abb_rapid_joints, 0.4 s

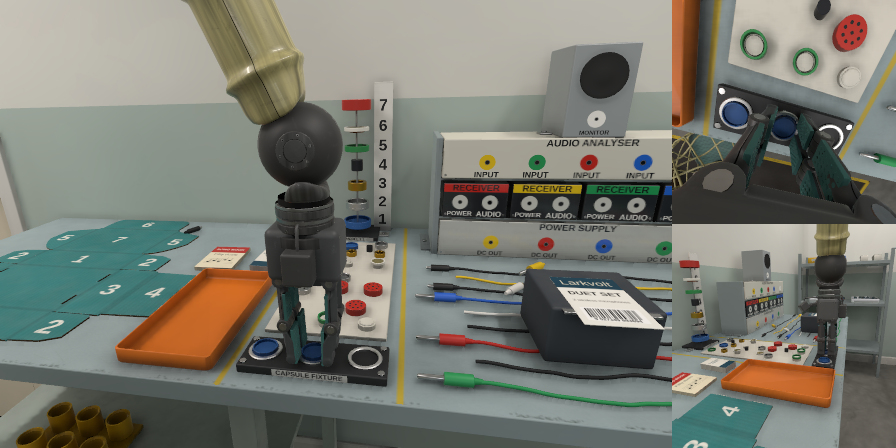R joints 135 10 -42 132 -107 23 98, 408 -536 35, -1 -1 -100, -46 -89 1, 28. Torso joints 615. Base. Camera 5 -450 316, 91 -27 -31, -29 -96 -3
MoveAbsJ [135.2,10.0,-41.9,132.4,-106.8,22.5,97.5], vmax, fine, tool0;
g_MoveTo 28.4;
Set_torso [614.8];
Set_base [0.0,0.0,0.0];

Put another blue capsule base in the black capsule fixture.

MoveAbsJ [135.2,9.9,-42.0,132.4,-106.9,22.6,97.6], vmax, fine, tool0;
g_MoveTo 33.5;
Set_base [0.2,0.0,0.0];
